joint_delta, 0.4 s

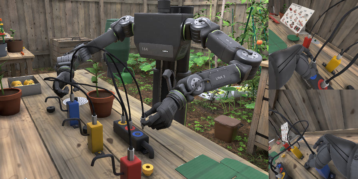R joints 55 33 -58 81 67 -25 66, 669 -45 122, 13 90 -42, 99 -15 0, 10, tips 14 23 90, 15 56 91, 6 36 62, -9 34 55, -18 33 50. L joints 56 54 -67 87 42 -22 106, 672 235 88, 43 -76 -49, -85 -52 6, 3, tips 13 -28 90, 16 -49 91, 6 -37 53, -9 -36 47, -18 -35 43. Torso joints 678. Base. Camera 1215 546 391, -81 -50 -31, -53 85 2

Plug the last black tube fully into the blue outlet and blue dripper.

R503496492499477504527493t500505500i500494500m500500500r500500500l501500499 L499500500500500501500497t502492496i501508495m500500500r500500500l500500500 B500500500
